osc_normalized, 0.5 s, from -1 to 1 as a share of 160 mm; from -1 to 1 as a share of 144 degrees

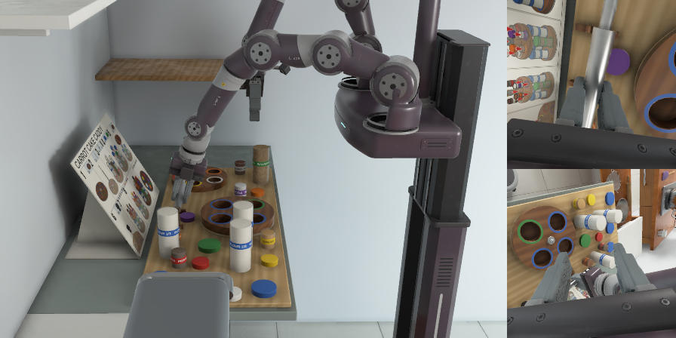R 376 -76 317, 1 71 -71, 0 71 71, 56. L 585 13 97, 27 -8 -96, -96 0 -27, 21. Base. Camera 436 1548 798, -3 -93 -37, -100 3 1

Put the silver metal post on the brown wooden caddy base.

[-0.001, 0.001, 0.000, 0.000, 0.000, 0.000, -0.19, -0.591, 0.099, 0.278, -0.130, 0.044, -0.019, 0.99, 0.000, 0.000, 0.000]
